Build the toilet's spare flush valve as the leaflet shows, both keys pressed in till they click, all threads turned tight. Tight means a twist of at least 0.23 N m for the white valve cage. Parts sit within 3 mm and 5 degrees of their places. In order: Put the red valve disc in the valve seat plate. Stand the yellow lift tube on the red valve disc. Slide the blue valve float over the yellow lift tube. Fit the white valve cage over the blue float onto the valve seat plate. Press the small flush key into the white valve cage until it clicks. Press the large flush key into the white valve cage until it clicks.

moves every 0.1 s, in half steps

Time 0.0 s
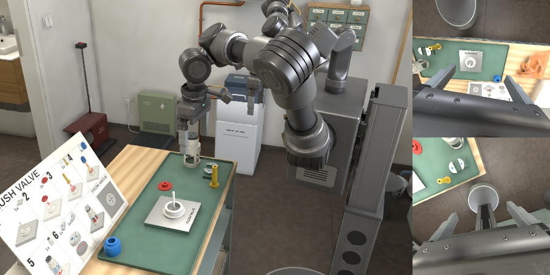C529 R548641570500600500541500591110e570562630 L495627476500600500459500409110e541554430

hold
R500496500 L500494500
R500484500e500484500 L500482500e500484500
R500466500e500466500 L500466500e500466500
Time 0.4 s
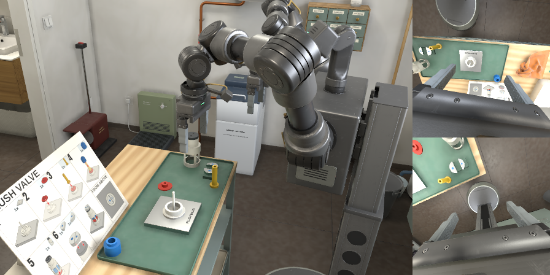C529 R548640570500600500541500591110e570561630 L495625476500600500459500409110e541553430

R502450500e502452500 L502452500e500452500
R502442500e506448500 L502442500e506448504
R500444500e504450500 L500444500e504450504
R500454502e500454500 L500454502e500454500
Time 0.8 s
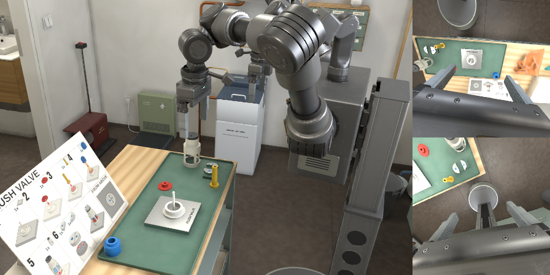C529 R549629570500600500541500591110e571551630 L495615476500600500459500409110e542544430

R500454500e500454500 L500456500e498454500
R500456500e500454500 L500456500e500454500
R500456500e500456500 L500456500e500456500
R500460500e498458500 L502458500e498458498
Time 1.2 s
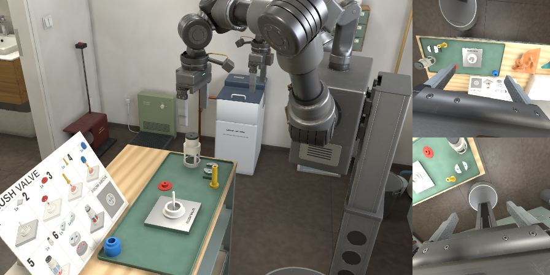C529 R549619570500600500541500591110e571542630 L495605476500600500459500409110e542535430

R500466500e494462502 L500466500e494462496
R500482500e492476502 L500482500e494474494
hold
hold
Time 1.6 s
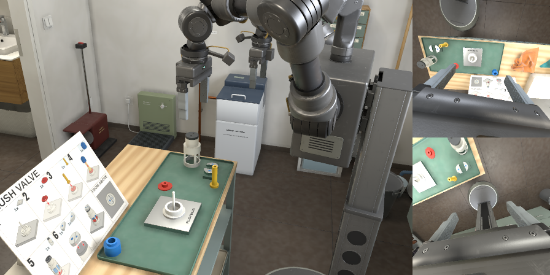C529 R548616570500600500541500591110e570537630 L495602476500600500459500409110e541529429

hold
hold
hold
hold
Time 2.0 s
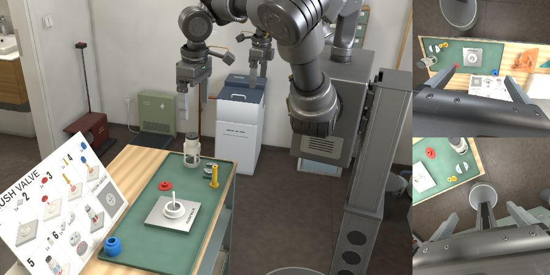C529 R549616570500600500541500591110e570537630 L495602476500600500459500409110e541529430

L500500498502500500500
L500502496504500498500
L500506492508500498500
L502508488512502498500
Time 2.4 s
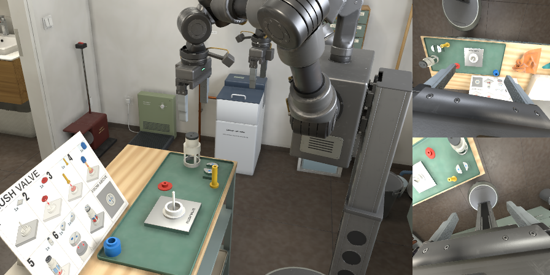C529 R548616570500600500541500591110e570537630 L495602475501600504459504409110e541531427

L502510486514502498500
L504514484518502497500e509532454
L504518486520504497500e509538448
L504520488524506497500e508548442
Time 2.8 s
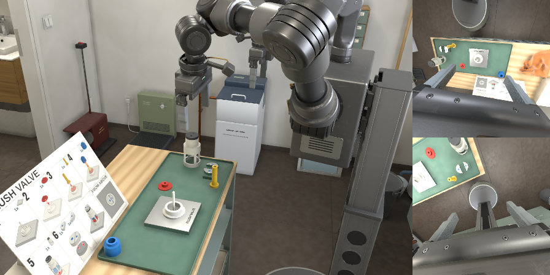C529 R548616570500600500541500591110e570537630 L496605472503599516457516411110e543537418

L504524490526506497500e504558438
L506528494530508495500e502568434
L508530498532510495500e498578436
L508534506536514495500e496588438
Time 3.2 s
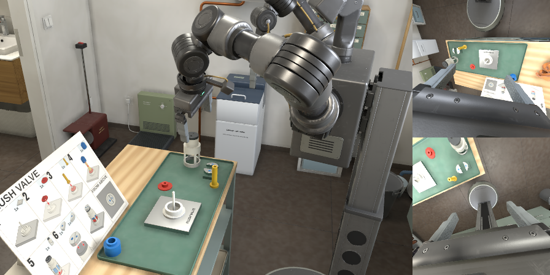C529 R548616570500600500541500591110e570537630 L497611471507593537453536419110e543550405

L510536516538516497500e492598442
L511536526540518497500e486606446
L513534536542520497500e477614455
L515534548544524497500e469622465
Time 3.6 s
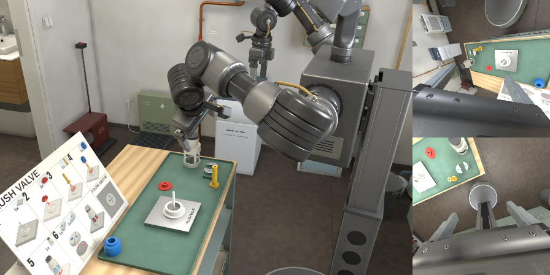C529 R549616570500600500541500591110e570537630 L500618477515579560445557439110e540571395

L516532558546528497500e461628477
L520526571546530499500
L522520581548530499500
L520514587546530497500e435630522
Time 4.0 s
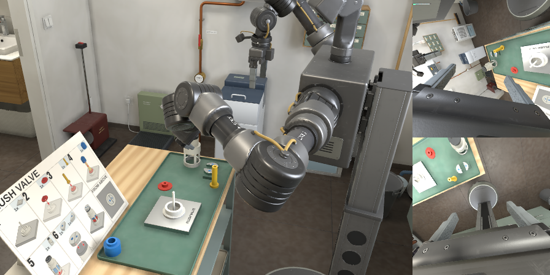C529 R548616570500600500541500591110e570537630 L503623491530556577436572472110e532595392

L513512594542528495500e419634544
L505512602536526491500e410618563
L495518608526522485500e408590579
L489524612517518480500e407572591
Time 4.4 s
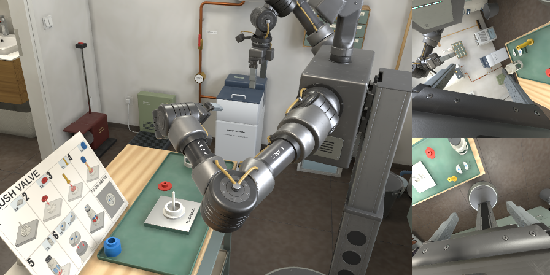C529 R548616570500600500541500591110e570537630 L504626511547535581439580501110e515619403

L487530612503514480500e413548598
L491534610493512482500e415522602
L497538610484512486500e419500606
L503542608478514491500e425484612
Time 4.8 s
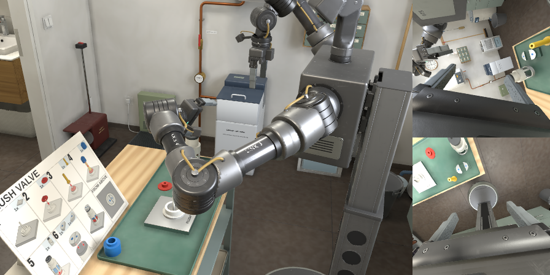C529 R548616570500600500541500591110e570537630 L502633533559533573449586502110e497625424

L507546604474514497500e429468616
L509548596470514503500e437456618
L510550586466512509500e447438615
L506550574462510515500e457428615
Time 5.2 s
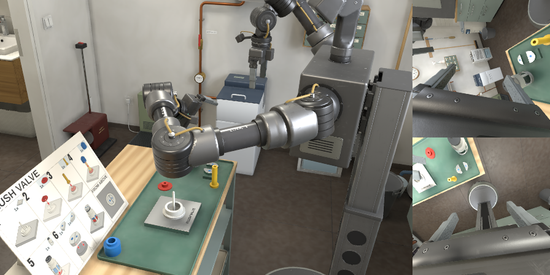C529 R548616570500600500541500591110e570537630 L504643552565549558447584489110e484617448

L500550560461508519500e469418607
L491550548461506523500e477416603
L479548535461504527500e489412600
L467542523461500531500e499412592
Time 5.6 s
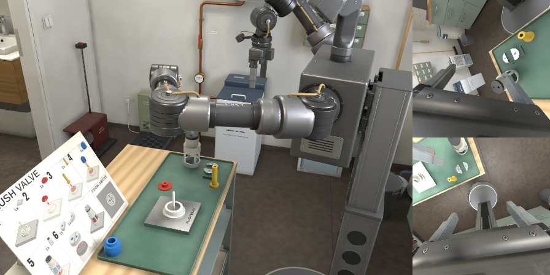C529 R548616570500600500541500591110e570537630 L501653561558572540434569471110e479600469

L458532513463498535500e508412582
L450524507465496537500e516410578
L442514498469496537500e522414571
L436506492471494535500e526420563
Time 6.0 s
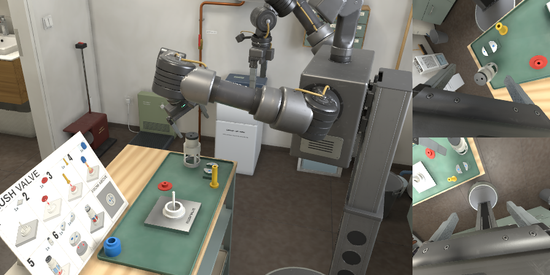C529 R549616570500600500541500591110e570537630 L491657562537590522421543456110e482583485

L434496488473494535500e528428555
L436490486477494533500e531434549
L438484484481494531500e531440543
L442480484483492528500e529448537
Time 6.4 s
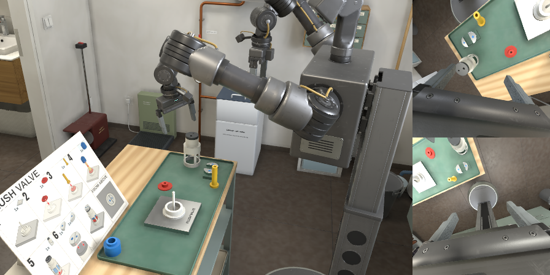C529 R548616570500600500541500591110e570537630 L478655559516598508417518447110e487570494

L450478487485494526500e527456531
L458478489487494522500e523466527
L466482489492496516500e517474519
L476486491494498512500
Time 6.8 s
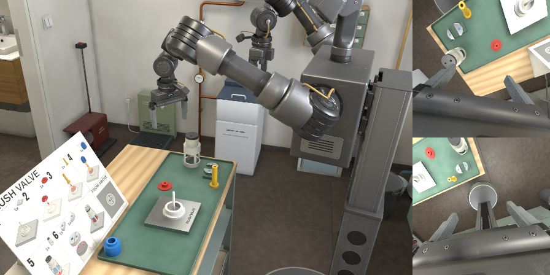C529 R549616570500600500541500591110e570537630 L471651557503600502417504444110e492563500

L486492494
L496496498
hold
L500500500500498500500
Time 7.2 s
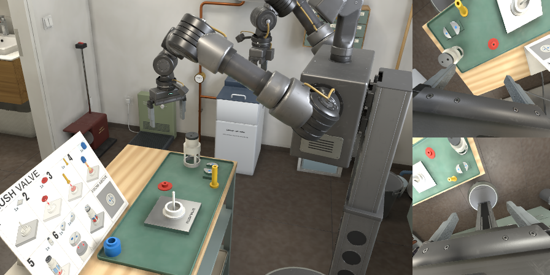C529 R548616570500600500541500591110e570537630 L469650556500600500417500444110e493561500

L500500500
hold
R506500510500502500500 L500508492500504500493
R513500528500506500500 L499522476500508500500
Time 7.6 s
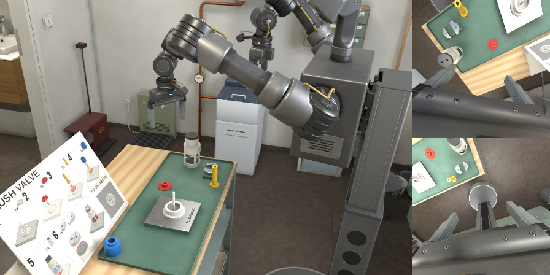C529 R549616571500600500541500591110e570537630 L469651555500600500417500444110e493561500

R524500555500514500500 L495546458500514500477
R538500581500520500500 L492568442500520500500
R545500599500522500500e572510588 L490588436500524500476
R547500605500524500500e596500585 L490598440500524500500e465568451
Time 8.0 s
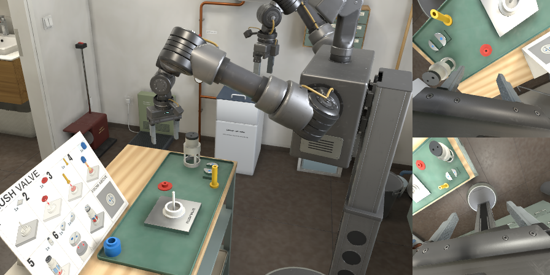C529 R556616588500600500553500585110e579539644 L467666544500600500410500456072e488568492

R549498605500524500500e604502579 L493608454500524500483e465582463
R549498603500524500500e602510575 L497612470500526500500e470586483
R547500603502524500500e604516567 L498612484500526502485e478584499
R547500607502526498500e612512555 L498608494500524502500e484578510
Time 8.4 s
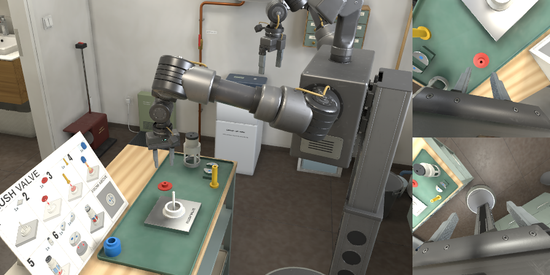C529 R566616608499600500567501575110e600541660 L466688538500600500404500473044e482584487

R549500607500526498500e615518549 L500590500500518500497e490564514
R549498603500524500500e611518539 L502558500500510500500e498538512
R543500589502520500500e593518527 L502532500500506500500e498524506
R532498571502516500500e572510512 L502520500e498520500
